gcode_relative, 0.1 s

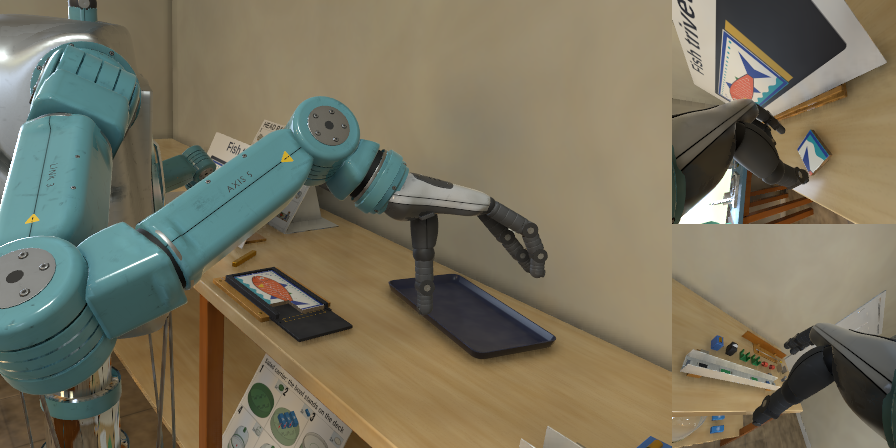R 411 -479 333, 36 -22 -91, 89 -21 40, 96, tips 15 -12 123, 21 106 124, 4 106 125. L 261 633 60, -35 24 -91, -57 -82 0, 46, tips 15 -5 124, 15 -88 126, 7 -44 74. Base. Camera 57 -991 572, 34 89 -29, 94 -33 7

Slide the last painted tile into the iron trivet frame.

T2 G91 G1 X-0.9 Y0.0 Z-4.2 A0.0 B0.0 C0.0 S45.0
